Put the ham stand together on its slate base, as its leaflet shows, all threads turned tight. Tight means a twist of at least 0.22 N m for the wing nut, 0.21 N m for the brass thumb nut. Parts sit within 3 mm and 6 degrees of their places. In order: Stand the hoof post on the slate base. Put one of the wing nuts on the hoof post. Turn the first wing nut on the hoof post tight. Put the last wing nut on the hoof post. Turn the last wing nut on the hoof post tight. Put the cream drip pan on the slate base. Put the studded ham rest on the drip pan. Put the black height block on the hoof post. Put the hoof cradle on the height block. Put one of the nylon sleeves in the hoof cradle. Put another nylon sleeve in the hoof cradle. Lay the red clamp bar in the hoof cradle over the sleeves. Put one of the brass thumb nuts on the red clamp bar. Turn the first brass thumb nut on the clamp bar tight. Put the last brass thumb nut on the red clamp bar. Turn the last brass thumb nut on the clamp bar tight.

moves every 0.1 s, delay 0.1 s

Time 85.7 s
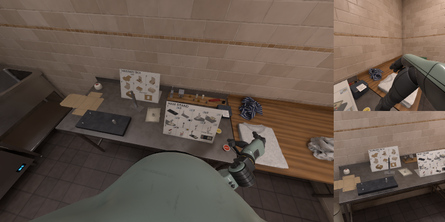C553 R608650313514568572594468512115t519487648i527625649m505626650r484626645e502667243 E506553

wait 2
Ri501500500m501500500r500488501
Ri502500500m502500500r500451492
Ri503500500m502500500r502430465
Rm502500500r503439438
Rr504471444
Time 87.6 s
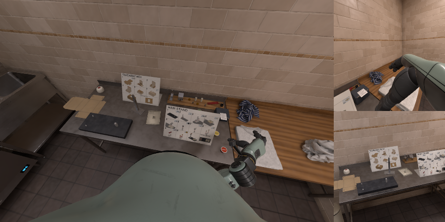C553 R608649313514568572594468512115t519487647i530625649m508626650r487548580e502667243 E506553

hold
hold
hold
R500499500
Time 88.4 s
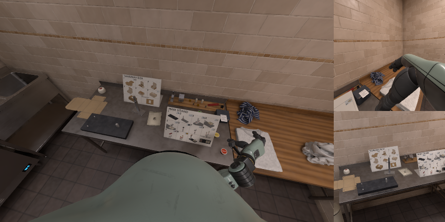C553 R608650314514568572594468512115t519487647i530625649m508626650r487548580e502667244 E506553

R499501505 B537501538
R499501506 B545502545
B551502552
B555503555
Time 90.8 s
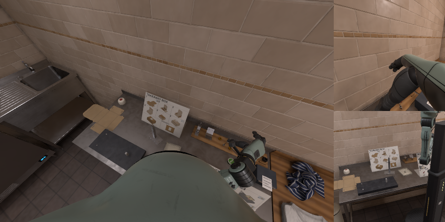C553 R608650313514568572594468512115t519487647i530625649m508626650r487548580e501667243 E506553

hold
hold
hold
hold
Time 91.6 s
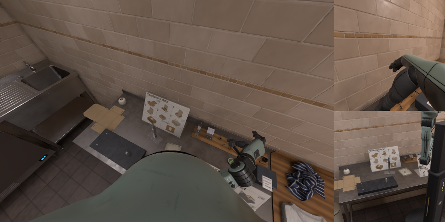C553 R608650313514568572594468512115t519487647i530625649m508626650r487548580e502667243 E506553

R488504511495494497500t500504501i500493501m500496500
R481506516492492495500t500507501i500490501m500492500
R476507520491489494500t500510501i500489500m500490500
R472508523490487494500t500511500i500490499m500489500
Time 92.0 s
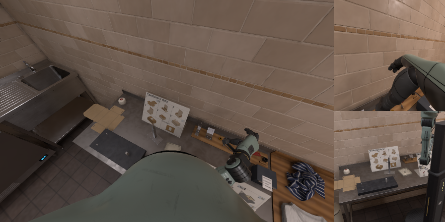C553 R601652318511574566590465524106t520492649i530616650m508620650r487548580e501667243 E506553

R471509524489486494500t500511500i500490500m500489500
R471510524489486493500t500511500i500490500m500489500
R470510523490486493500t500511500i500490500m500489500
R469510523491486493500t500511500i500489500m500489500
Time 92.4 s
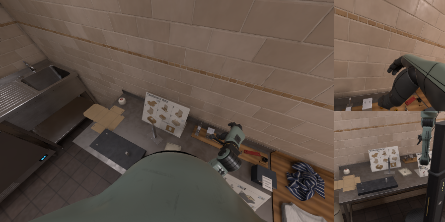C553 R588657328507583555579462548079t520506649i530603650m508606650r487548580e500667242 E506553

R468510523491485494500t500510500i500496500m500489500
R467511522491484494500t500503500i500496500m500495500
R467512522491484494500t500503500m500496500
R465513522492484494500t500499500i500499500m500499500
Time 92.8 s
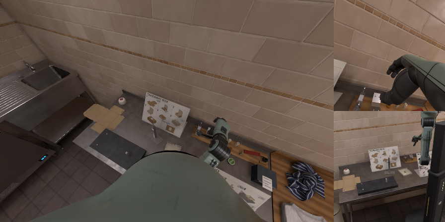C553 R574662338505590543561463570060t520516649i530595650m508595650r487548580e500667242 E506553

R463514522493484494500t500507499i500497499m500496499r500500498
R461516520494483495500t500501500i501499500m500499500r499500500
R460517518494483496500t500503500i500499500m500499500
R459519517495482497500t500499500i500501500m500501500r500500501
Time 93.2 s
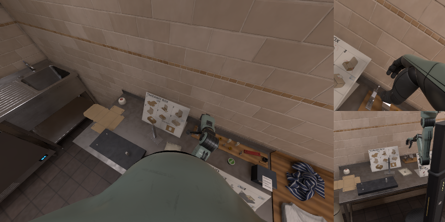C553 R557669347504594534538468586054t520519648i531593650m508593650r486548579e500667242 E506553

R458520517496482498500
R457521515496482500500
R457522514495481501500
R457522513495481503500
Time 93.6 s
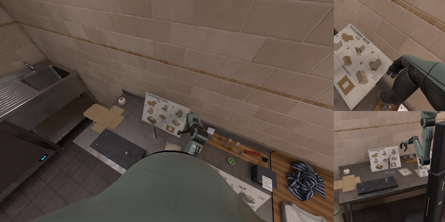C553 R538678354499596526512474596055t520519648i530594650m508593649r487548580e500667241 E506553

R458522512495482505500
R461520510494483506500
R463519510493484508500
R466518509493485509500
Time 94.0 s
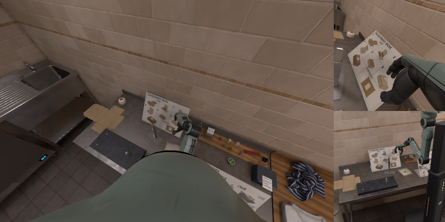C553 R520688358487598516487483598056t520519648i530594650m508593649r487548580e502667246 E506553

R468517509492485509500
R471517509491485509500
R474518510491486509500
R476519510491486510500
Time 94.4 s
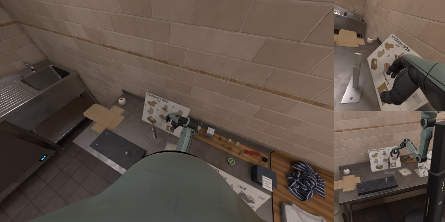C553 R505696362473596498466492594056t520519648i530594650m508593649r487548580e506666256 E506553

R477519509491486510500
R479519509491487510500
R480519509491488510500
R480518507491488510500
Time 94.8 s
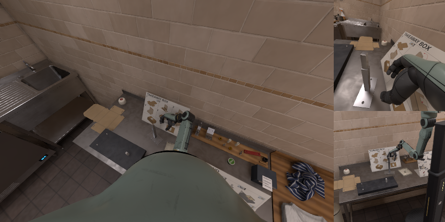C553 R494704365462590478448499585056t520519648i530594650m508593649r487548580e510663270 E506553

R480516506491489511500
R481514504491490511500
R483511501492491509500
R485509497495494507500
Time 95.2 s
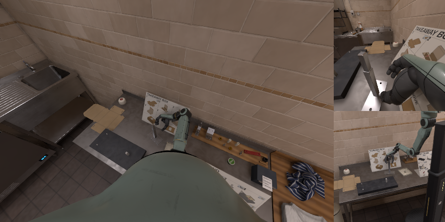C553 R485711366454579459434501575056t520519648i530594649m508593649r487548580e513657285 E506553

R488508495498498504500
R493505495499500502500
hold
hold
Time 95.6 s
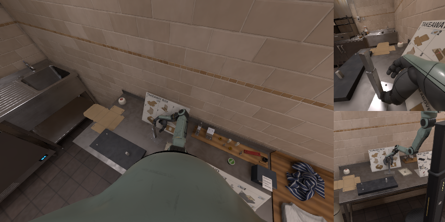C553 R481713364451574454431500572056t520519648i530594649m508593649r487548580e513654290 E506553

hold
hold
R497504494500499499500t500501500i500499500m500499500
R494508488t500505500i500496500m500496500
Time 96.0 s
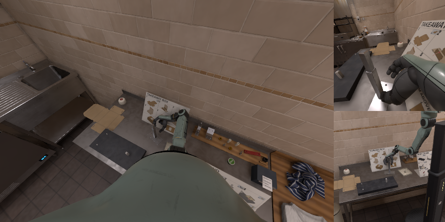C553 R481713364452574454431500572056t520519648i530594649m508593649r487548580e512655290 E506553

R492510485
R491510485i500496500m500496500
R490510488t500504500i500496500m500496500
R491508491i500496500m500496500
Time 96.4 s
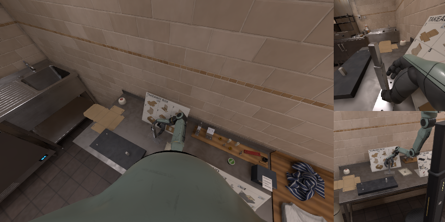C553 R477718357453575453430500572047t520523648i530589650m508589649r487548580e510657284 E506553

R495505495t500503500i500496500m500496500
R498502498t499503500i500496500m500496500
Rt499503500m500496500
Rt500503500i500497500m500496500
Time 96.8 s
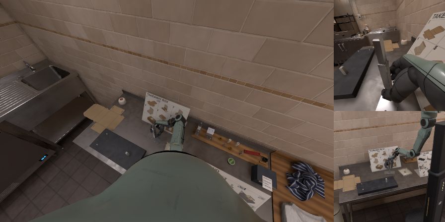C553 R475720356452575453430500572038t520527648i530584650m508584649r487548580e509659282 E506553

Rt500504500i500497500m500496500
Rt500504500i500497500m500496500
Rt500504500i500497500m500496500
Rt500504500i500497500m500496500
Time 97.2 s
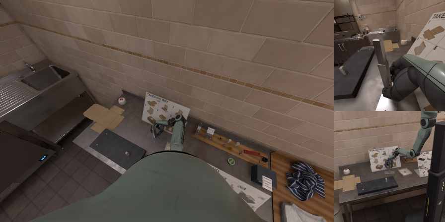C553 R475720356452575453430500572029t519531648i530581650m508579649r487548580e509659282 E506553

Rt500504500i500497500m500496500
Rt500504500i500497500m500496500
Rt500504500i500496500m500496500
Rt500504500m500501500
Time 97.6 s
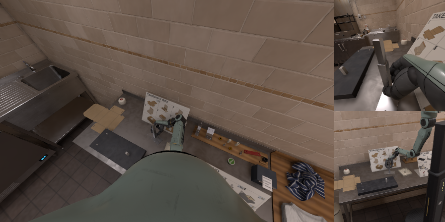C553 R475720356452575453430500572021t520535649i530577650m508575650r487548580e509659282 E506553

Rt500499500i500496500
Ri500496500
Rt500506498i500499499m500497499
Rt502520494i499493497m500491497r500500497
Rt503532489i498487495m500486494r500500496
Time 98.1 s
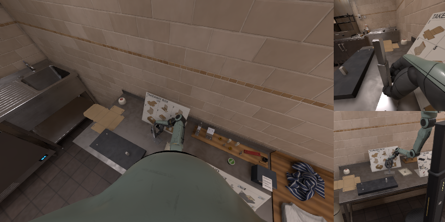C553 R475720356452575453430500572019t520536648i531574650m508574649r487548580e509659282 E506553

R500499500t504535486i498484494m499485493
Rt504533487r500500496
Rm499485493
Rr500500497
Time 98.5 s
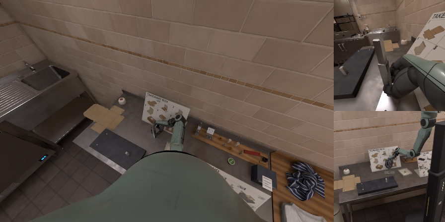C553 R475720355452575453430500572016t520539648i531574649m508574649r487548575e509659282 E506553

R500497500r500501497
R500489500
R498479500r500501497
R489476500502504498500
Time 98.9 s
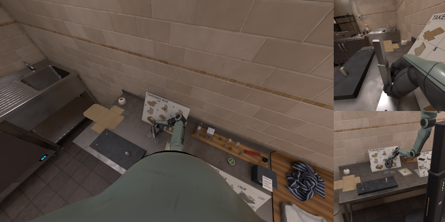C553 R475717355452575453430500572016t519539648i531573649m508574649r487549571e509659280 E506553

R477478499503508496500i497485495r500501497
R464482497504511495500
R454485496506514494500
R450486495507516494500m499484493r500501499
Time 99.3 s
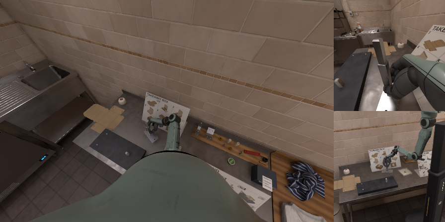C553 R462709355453580464441501580016t519539648i530573649m508574649r487550568e504663271 E506553

R451485494507517495500
R454485495506516496500
R456486495506515496500
R458487496505514497500
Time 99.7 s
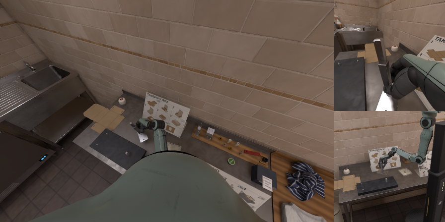C553 R441704354454587483462498592016t519539648i530574649m509574649r487551567e499666255 E506553

R460489496505513499500
R462490496504512500500
R464491496503511501500
R465492497502510501500
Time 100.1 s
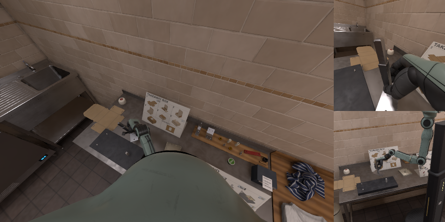C553 R424701353455589497480493598016t519539648i530574649m509574649r487551567e498666250 E506553

R466494496501510502500
R466495495501511503500
R466496495501511503500
R465495494500510504500
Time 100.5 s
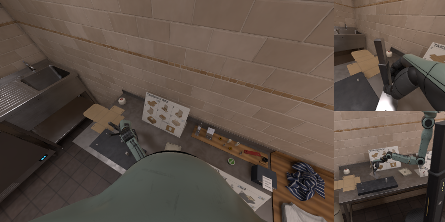C553 R408699351452588506496491600016t519539648i530573649m509574649r487551567e495666251 E506553

R465495494500510505500
R464497494500511505500
R463497493499512506500
R462497493498512506500
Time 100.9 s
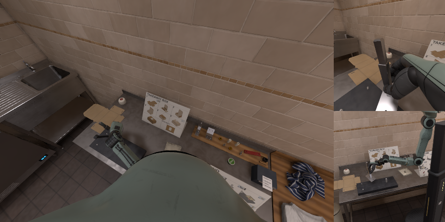C553 R391699350448584514514492599016t519539648i530573649m509574649r487551567e487665255 E506553

R462497493498512506500
R462498493499512507500t506533487m498483492
R461498492499512507500
R463497492499512507500
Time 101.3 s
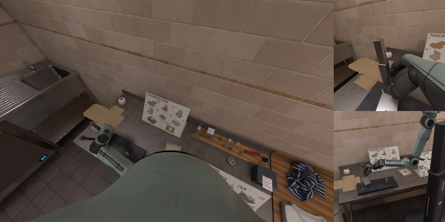C553 R374699347444579523533496594016t519539648i530574649m508574649r487551567e475662259 E506553

R469497493499511507500
R481503495499507505500
R492507497
R499505498
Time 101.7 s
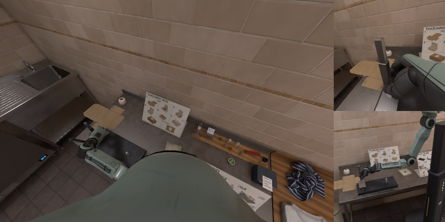C553 R362700345441575530545500589016t520539648i530574650m507573649r487551567e463657262 E506553

R501500499500500500500
hold
hold
hold
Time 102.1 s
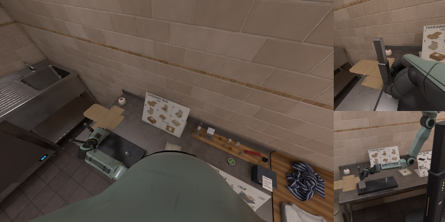C553 R361702345441575530545500589016t520539648i530574650m507573649r487551567e461657262 E506553

hold
R502496500
hold
R502497499
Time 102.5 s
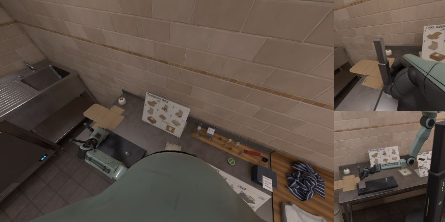C553 R361701345441575530545500589016t520539648i530574650m507573649r487551567e462657262 E506553

hold
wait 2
R501498500
R501500500501500501500
R501502499502499501500
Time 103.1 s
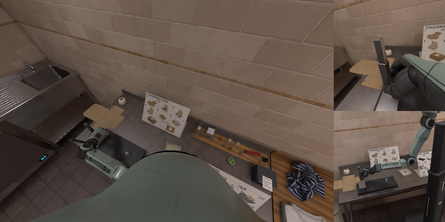C553 R362702345441575530545500589016t520539648i530574650m507573649r487551567e462657262 E506553

R502503499
R502503499
R501502499501500500500
R501502499
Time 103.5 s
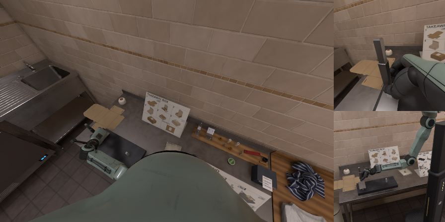C553 R362704345440574530544499590016t520539648i530574650m507573649r487551567e462657262 E506553

R501502500t504532487
R501503500
R501503499
R502503499
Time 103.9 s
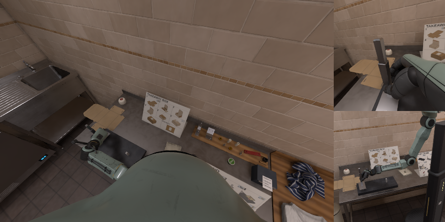C553 R362706345441574531544498590016t519539648i530574650m507573649r487551567e462657262 E506553

R502502499
R501502499
R501503499
R501503500
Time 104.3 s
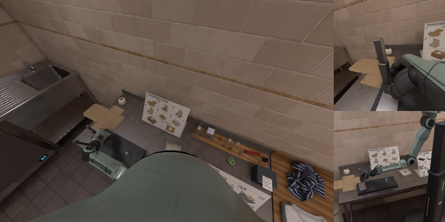C553 R362708345440574531544498590016t519539648i530574650m507573649r487551567e462657262 E506553

R501503500
R501498500500500500500
hold
hold
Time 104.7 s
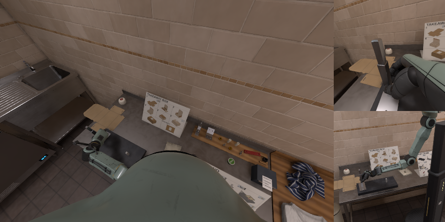C553 R361709345441574531544498590016t519538648i530573649m507573649r487551567e461657262 E506553

hold
hold
hold
R501498500
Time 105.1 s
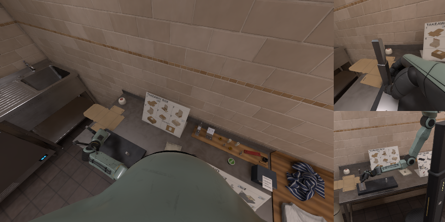C553 R361709345440574531544498590016t519538648i530573649m507573649r487551567e462657262 E506553

R501498501499500500500
R501499501
R501500501
R500501499
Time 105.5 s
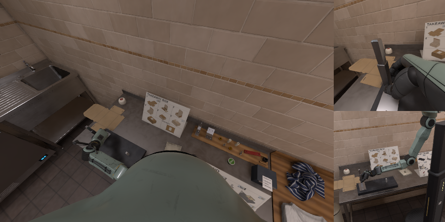C553 R361709346440574531544498590016t519538648i530573649m507573649r487551567e461657262 E506553

R501501498
R502502498
R502502499i499486495
R503502500
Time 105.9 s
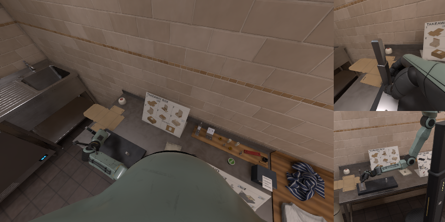C553 R361709345441574531544498590015t519538648i530573649m507573649r487551567e461657262 E506553

R502501501
R502499501
R501499502
hold
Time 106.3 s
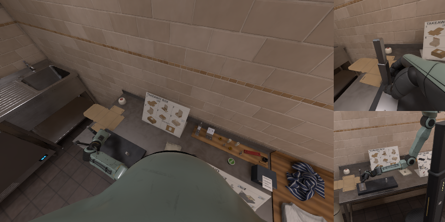C553 R362710345440574531544499590016t520538648i531573649m507573649r487551567e462657262 E506553

R499499502
R498499501
hold
R500499499
hold
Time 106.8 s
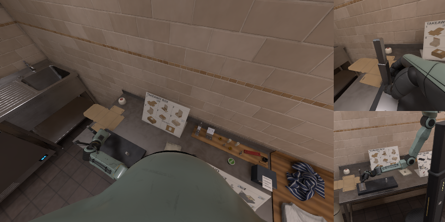C553 R362710346441574531544499590015t520538648i531573649m507573649r487551567e461656262 E506553

R500499499
hold
hold
R501498499
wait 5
R501498499
hold
R500499500t504529489i498487496m500485493
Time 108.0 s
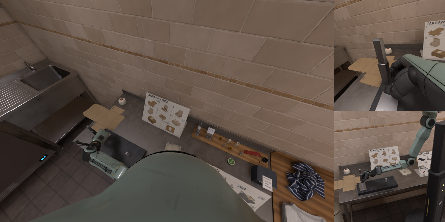C553 R362710345441574531544499590016t520538648i531574650m507573649r487551567e462657262 E506553

R500500500t501514496i499494498m500493497
R499501499t500499500i500501500m499500500
Rm499500500
Rt500499500m499500500
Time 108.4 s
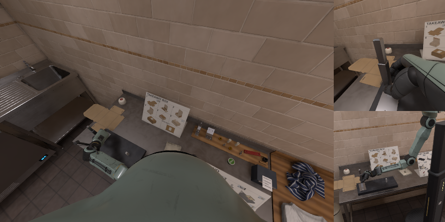C553 R361710346440574531544498590018t520537648i531575650m507575650r487551567e461657262 E506553

Ri500500499m500500499
Rt500498500i500501500m500502500
Rt500494500i500506500m500506500r500499502
Rt500491500i500510500m501510500r500498506
Rt500490500i500513500m501512500r500499506
